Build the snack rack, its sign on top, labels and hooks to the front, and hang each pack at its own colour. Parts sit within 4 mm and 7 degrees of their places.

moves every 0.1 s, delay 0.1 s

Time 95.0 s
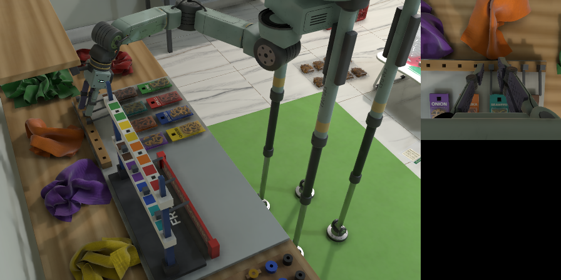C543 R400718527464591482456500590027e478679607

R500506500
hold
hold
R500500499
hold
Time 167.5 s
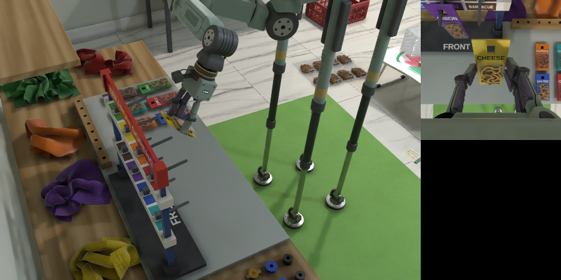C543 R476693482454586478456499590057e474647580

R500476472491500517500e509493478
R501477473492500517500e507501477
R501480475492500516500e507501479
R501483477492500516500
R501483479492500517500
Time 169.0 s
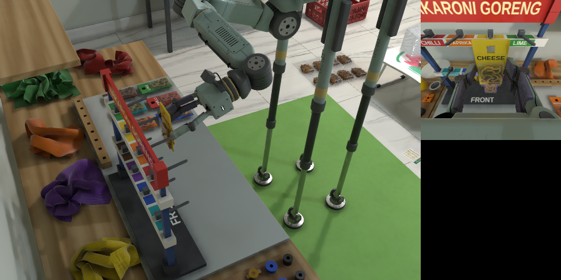C543 R473672454415533459456500590057e483643559

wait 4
R498500498
R495501496
R489502494
R484503492
R481504491
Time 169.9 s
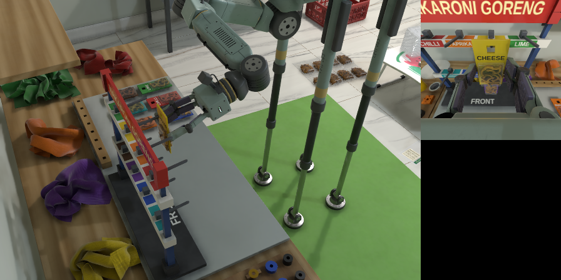C543 R471672452415533459456500590057e483643558

R482504492
R487503494
R491503496
R495502497
R497502498500500500509
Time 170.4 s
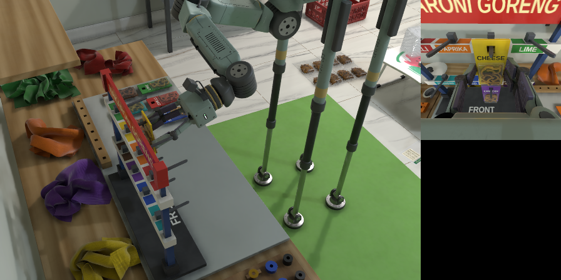C543 R463674448415533459456500590057e482646558

hold
hold
hold
hold
hold
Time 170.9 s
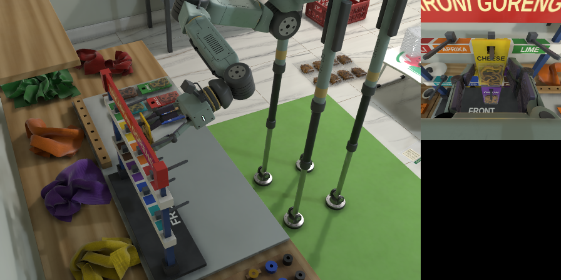C543 R462675448415533459456500590066e482647557

R502499502
R506497503
R511496506
R514496509501500498506
R512500513503500494500
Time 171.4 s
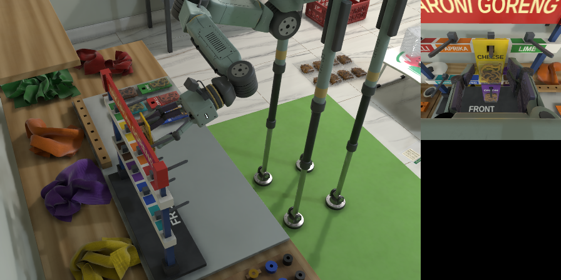C543 R465674449415533459456500590066e482646558

R509505517505500490500e493505510
R505511520507500486500e488514513
R501515523508500484500e487515515
R498517526509500483500
R496518528509500483500
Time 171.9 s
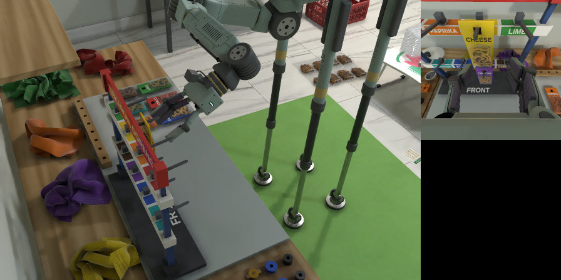C543 R469677459424553463456500590072e478649564

R492520532509500482500
R488522534509500482500e489507528
R485524537509501483500e489509531
R482525540508501483500e489514533
R480526541508500482500
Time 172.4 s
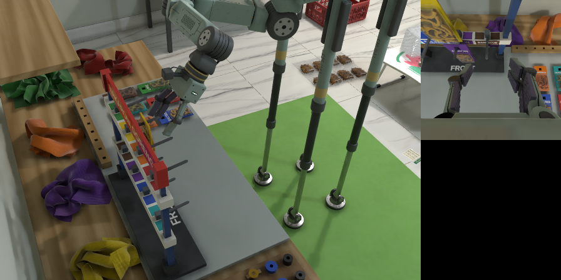C543 R464689477446580474456500590072e472654579

R479527542509500482500
R480526541509500483500
R480525540509500483500
R480524538509500482500
R481523534509500483500
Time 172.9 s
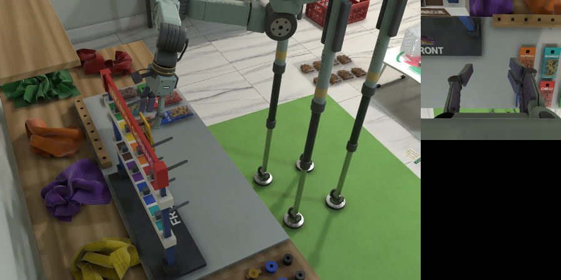C543 R453703500475596488456500590072e467664595

R480523533509500483500e499505509
R481522531509500483500e501494506
R481521531509501483500e501495502
R482520529509501484500e500497494
R484519525508500486500e501493492
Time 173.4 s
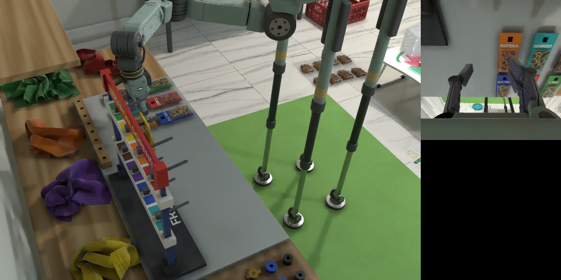C543 R443715518508600504456500590072e467666600

R487517520506500489500e500498491
R491515513504500493500e500504494
R496515505
R499511501
R500506500500500500500
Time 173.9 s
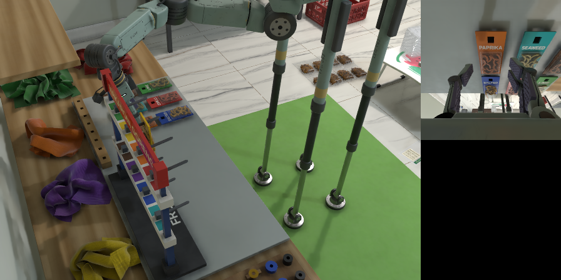C543 R437725527526596513456500590072e467667597

hold
R500501500
hold
hold
R500504500
R500508499
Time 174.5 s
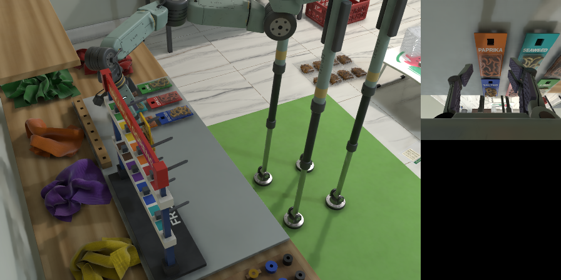C543 R437726527526596513456500590072e467668597

R500513500
R500514500
R500512500
R500507499500500500484
R500503500
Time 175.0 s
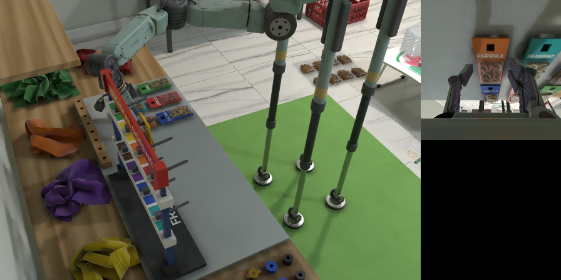C543 R437732527526596513456500590072e466671597

R500500500
hold
hold
R500500500500500500497
hold
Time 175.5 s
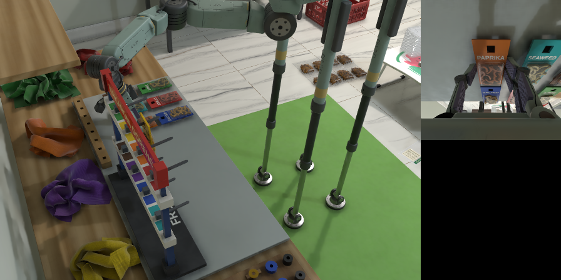C543 R437733527526596513456500590057e466671596

hold
R500496500500500500496
R501492500500500501509
R503486496499500502490
R505481491498500504500
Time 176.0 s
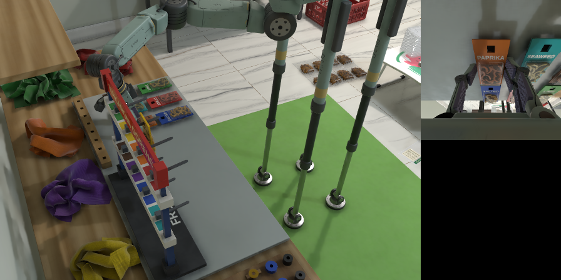C543 R437731527526596513456500590056e466670597

R510477482496500509509
R516475474493500514500
R519474470492500515500
R519474469492500515500
R520474467492500516500
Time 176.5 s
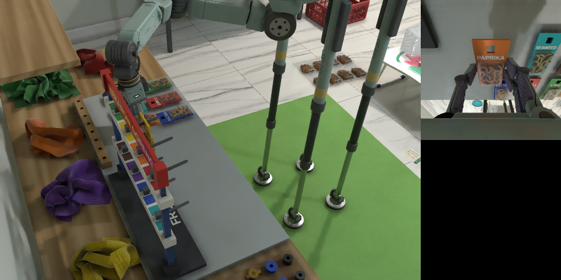C543 R443719516507600504456499590057e468661599

R521475467491500516500
R522475465491500516500
R521476465492500516500
R522476463492499516500e504490480
R523475462492500516500e503497476
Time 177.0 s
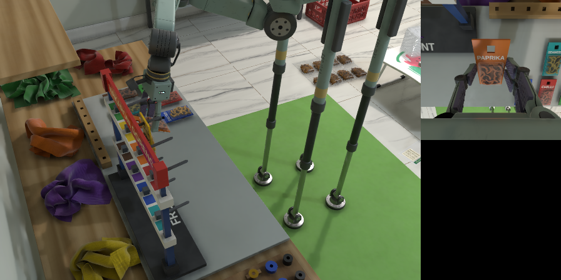C543 R455705497477597489456500590057e471649594

R523477462492500516500e503501471
R524476460492500517500e505500467
R523478461492500516500e508497465
R521478461492500516500e509501463
R521477460491500517500e512499462
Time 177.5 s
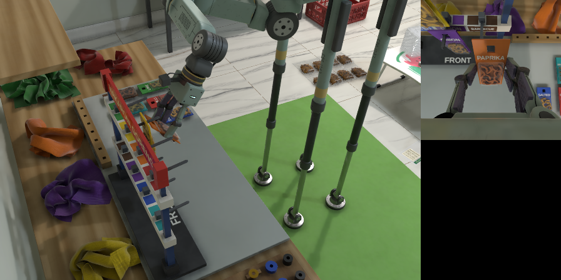C543 R467692476449582476456499590057e474648578

R520479461491500517500
R520478461492500517500
R519478461492499516500e519498463
R517479462492499516500e518507463
R516481462492500516500e521504465
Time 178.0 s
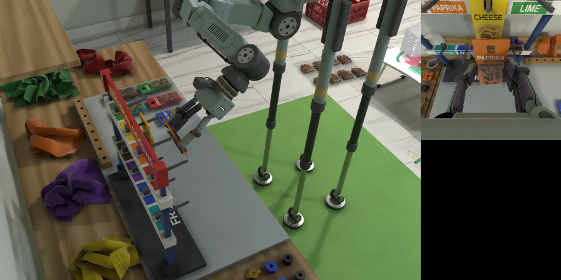C543 R478680454427558465456500590057e483645557

R514482466492500515500
R511484470493499513500
R502491480496499508500
R495497488
R494500495500500501500
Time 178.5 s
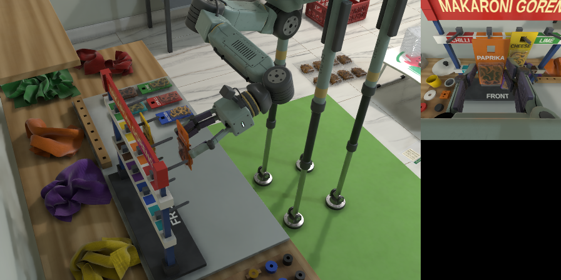C543 R484671437415534459456500590057e493646542

R495501497
hold
R499501500
hold
hold
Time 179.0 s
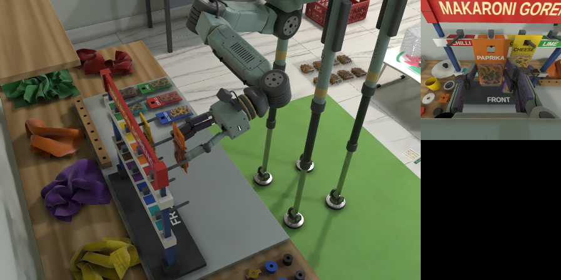C543 R482672436415533459456500590057e494647541

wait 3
R498501499
R494502497
R488503494
R483503492
R482503491
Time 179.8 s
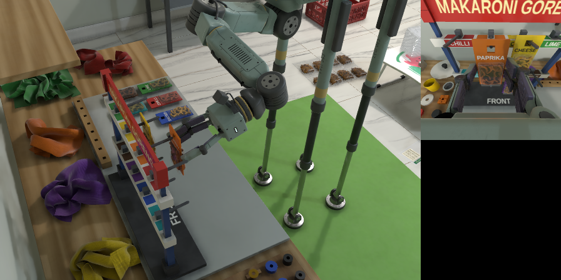C543 R479672434415533459456500590057e493648541

R484503492
R488503494
R492503496
R495502498
R498501499500500500510
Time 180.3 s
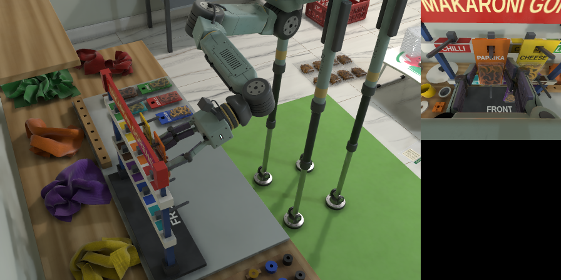C543 R472674430415533459456500590057e493650540

R499501500500500500509
hold
R500500500
hold
hold
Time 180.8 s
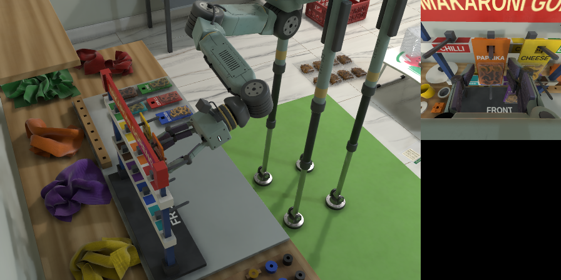C543 R471675430415533459456500590066e493650540

R503499501
R506497503
R511496507
R514497512501500498506
R513501521503500494500
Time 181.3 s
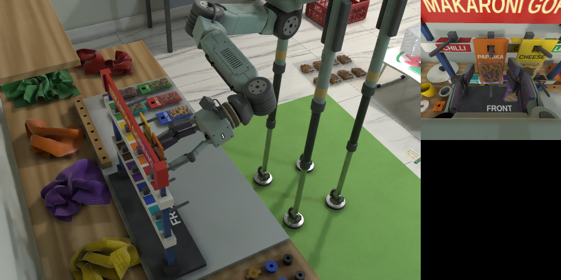C543 R474674432415533459456500590066e493649541

R511506531505500490500
R508512540506500487500
R507515546508501484500
R505517547509501482500
R505518548509500482500
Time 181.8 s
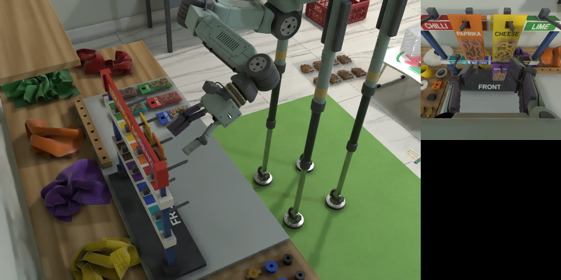C543 R480678450424552462456500590072e485647553

R502519549509500482500
R499520549510501482500
R496522549510501481500
R493523550509500481500
R490523549509500482500e487509543
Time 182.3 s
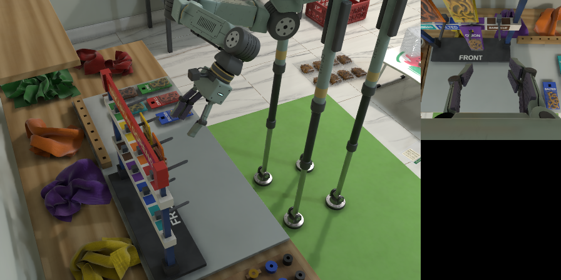C543 R481688476446580473456500590072e474653572

R489525551510501482500e490505546
R489524549509501482500e492511543
R488524548509500482500e493519540
R488525548509500482500e496515540
R489524547509500482500e500506538
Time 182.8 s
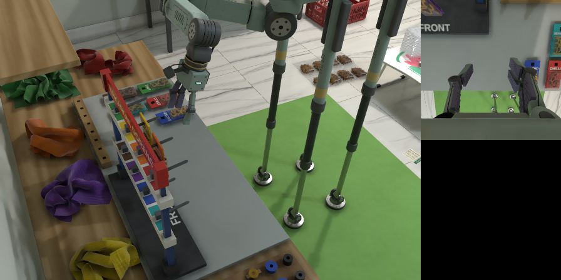C543 R475701503475596488456500590072e468660596

R489524546509500482500
R489524545509500482500e502509530
R489524544509500482500e504503528
R489523543509500483500e505499525
R491522536508500486500e504499517
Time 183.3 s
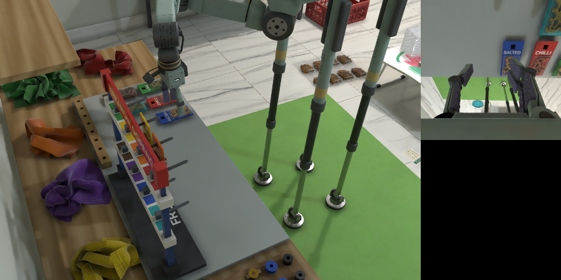C543 R469714528509600504456500590072e469664615

R493520528506500489500e502504511
R496517517504500493500
R498515508
R499510502501500500500
R500506501
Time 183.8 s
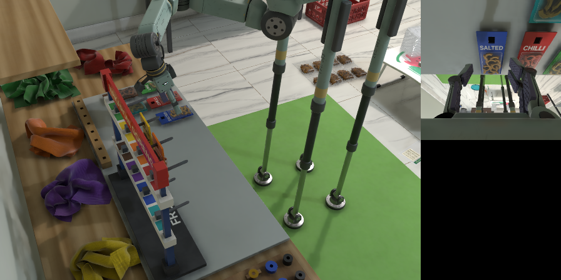C543 R466724541526596513456500590072e470667621

R500503500
hold
hold
hold
R500504500
R500508500
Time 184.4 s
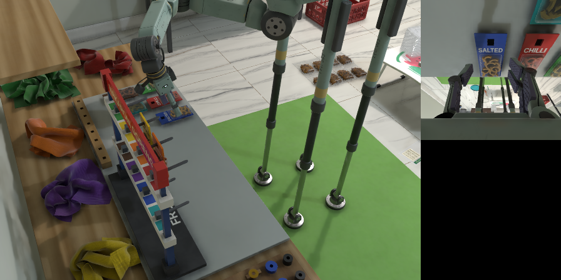C543 R466726541526596513456500590072e470667621

R500512500
R500514500
R500512500
R500508500500500500484
hold
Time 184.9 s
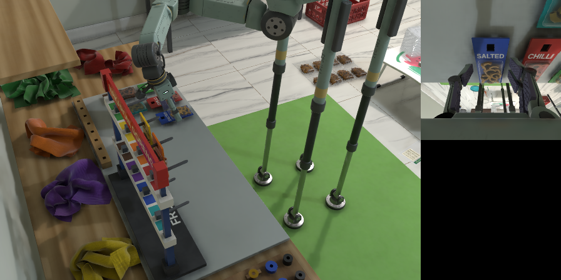C543 R466732541526596513456500590072e470670621

hold
hold
hold
hold
R500496500
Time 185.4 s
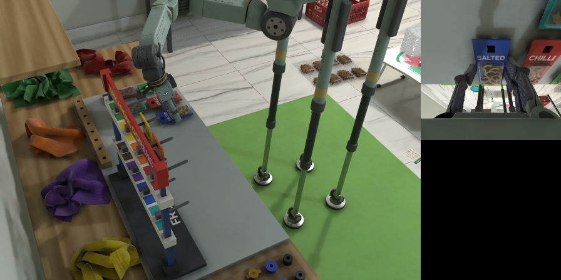C543 R466733541526596513456500590057e469671621

R500492499
R501488496499500502500
R502485490498500505500
R502485481495500509500
R503486472493500513500
